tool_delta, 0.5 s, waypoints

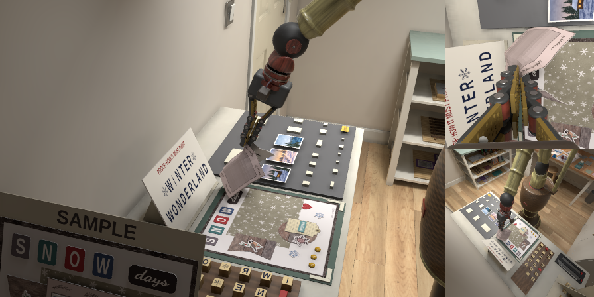R 86 559 1160, -29 95 10, 91 30 -28, 0. Base. Camera 729, 2 45 89, 100 -4 0

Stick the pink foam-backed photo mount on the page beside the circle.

R419525521499499500499 B500500500
